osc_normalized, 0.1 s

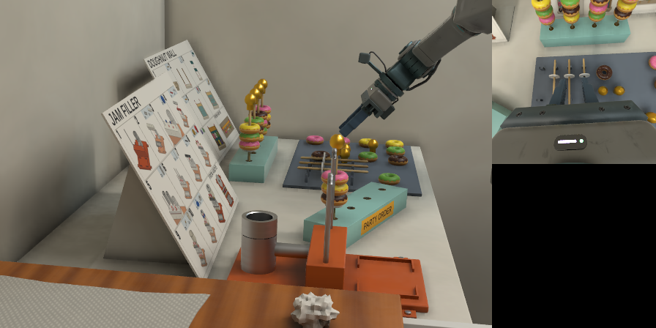R 531 -122 109, 66 -13 -74, -20 -98 0, 30. Base. Camera 923 1522 485, -9 -96 -27, -100 9 2

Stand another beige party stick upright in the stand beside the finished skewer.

[-0.004, -0.041, -0.069, 0.001, -0.017, -0.020, 0.45, 0.000, 0.000, 0.000]
